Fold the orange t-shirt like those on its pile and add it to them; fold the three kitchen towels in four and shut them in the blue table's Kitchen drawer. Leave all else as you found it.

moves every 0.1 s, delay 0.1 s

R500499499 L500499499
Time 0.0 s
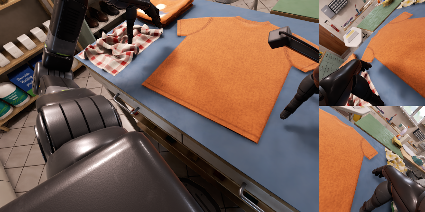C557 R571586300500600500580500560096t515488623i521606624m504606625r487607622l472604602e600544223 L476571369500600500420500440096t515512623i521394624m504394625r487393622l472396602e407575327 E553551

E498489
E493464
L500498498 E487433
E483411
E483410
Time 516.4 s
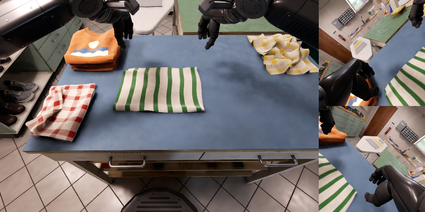C555 R538574370497599514477486596035t515522624i521572625m504572625r487573622l472575609e606545292 L470574370503599514475514404035t515478624i521428625m504428625r488427622l472425609e398547297 E500549

R494499486500494500500 L502499501500506500500
R489499472499487499500t500499500m500501500l500501500 L504499503499512501500l500499500
R485499465499483499500 L505499503499516501500
R484499465499483499500r500501500 L507500503498517501500r500499500
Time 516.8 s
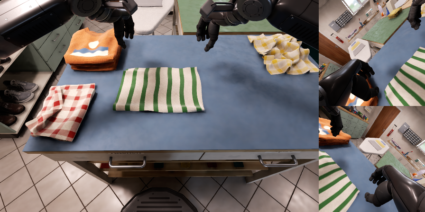C555 R535574363496599513467487593036t515521624i521573625m504573625r487573622l472575609e609546289 L471574371503599512466513407037t515479624i521427625m504427625r488427622l472425609e399548297 E500549

R483500467499483499500 L508501503499517501500
R483501469498483499500t500499500 L509501503498517501500
R483502471498482499500 L510501502499517501500
R482502472498483499500i500501500m500501500l500501500e501500499 L511501501499517500500t500501500i500499500m500499500l500499500
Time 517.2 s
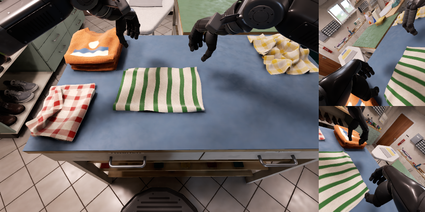C555 R529575351495599510446489583037t515521624i521573625m504573625r487574622l472575609e611547287 L475575373504600509445510417037t515479624i521427625m504427625r487426622l472425609e401549299 E500549

R482502474498483499500e500499500 L511502499499517500500
R482501476498483500500 L511502499498517501500r500499500
R482503478498483500500 L512503499498517501500
R482503480499483499500t500499500r500501500 L513503499499516501500t500501500
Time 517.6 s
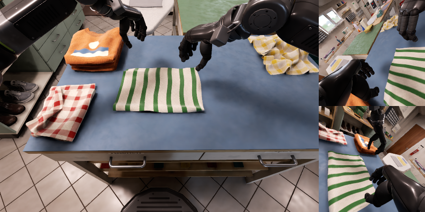C555 R522576342494600507428491569039t515520624i521574625m504574625r487574622l472576609e611547288 L479576373505600506427508432039t515480624i521426625m504426625r487426622l472424609e406551302 E500549

R482504482499483499500 L513504498499516501500
R482504484499482499500 L513504496499517501500
R482506486499483499500 L513506496499517501500
R481509487499484499500 L515509495499517502500
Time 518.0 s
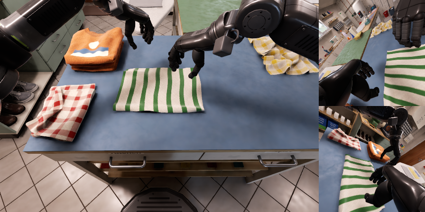C555 R515578335494600504414493550039t515520624i521574625m504574625r487575622l472576609e608549291 L484578372505600503414506450039t515481624i521426625m504426625r487425622l472424609e412553305 E500549

R480514489499485498500 L517514495499516502500
R479518490499485498500 L519518494499516502500
R479522491499485498500 L520522493500517502500
R478525493499485499500e482511512 L521525492500517502500e522508506
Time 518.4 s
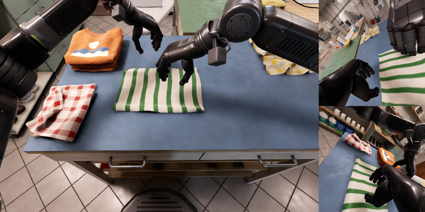C555 R507584331496600502405496532039t515519624i521574625m504574625r487575622l472576609e602553295 L491585370502600501405503470039t515481624i521426625m504426625r487425622l472424609e420556307 E500549

R478527495499485499500 L522527491500517502500
R478526496500485498500 L521526491499515502500
R485517497500490499500 L514517493499510501500
L506506496500504500500
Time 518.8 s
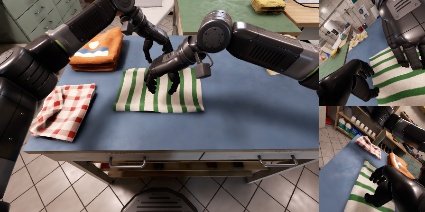C555 R499595329498600500401498512039t515519624i521574625m504574625r487575622l472576609e594557300 L499595367500600500400500491039t515481624i521426625m504426625r487425622l472424609e428559309 E500549

R499500499
hold
hold
L499499500
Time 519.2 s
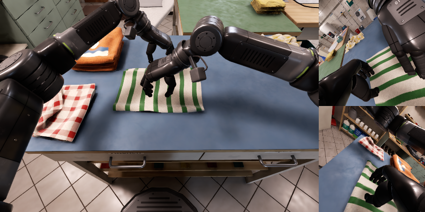C555 R498596329498600500401498510039t515519624i521574625m504574625r487575622l472576609e594558300 L500596367500600500400500493039t515481624i521426625m504426625r487425622l472424609e428560309 E500549

R500500499 L499500500
R500506499 L499506499
R499512499i500501500m500501500l500501500 L500512499i500499500m500499500l500499500
R499517499 L500517499
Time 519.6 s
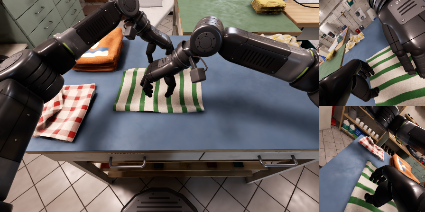C555 R498597329498600500401498511039t515519624i521574625m504574625r487575622l472576609e594559300 L500597367500600500400500493039t515481624i521426625m504426625r487425622l472424609e428561309 E500549

R499517499 L500517499
R499517499 L499517499
R499515499t500499500r500501500 L499516498t500501500r500499500
R499513499 L499513499
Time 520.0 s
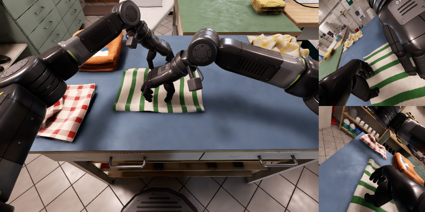C555 R498604329498600500401498511040t515519624i521575625m504575626r487575622l472577609e594563299 L500604367500600500400500493040t515481624i521425625m504425625r487425622l472423609e428565308 E500549

R500511499 L499511499
R500508499 L499507499
R500505499 L500504499
hold
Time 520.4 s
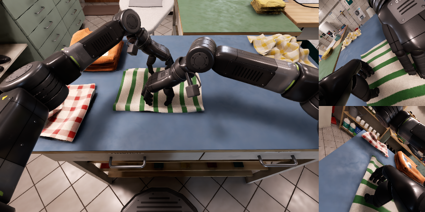C555 R498608329498600500401498511041t515519624i521575625m504575625r487576622l472577609e594565299 L500608367500600500400500493041t515481624i521425625m504425625r487424622l472423609e428567308 E500549

L499502499
Lt500500501m501499501
Rt501502500i500499500m500499500r500495500l500496500 Lt500498500r500504500l500504500
Rt501507500i500497500m500498500r500494500l500494500 Lt501493499i500503500m500501500r500506500l500505500
Rt501511498i500495499m500497499 Lt501488498i500506499m500503499l500505500
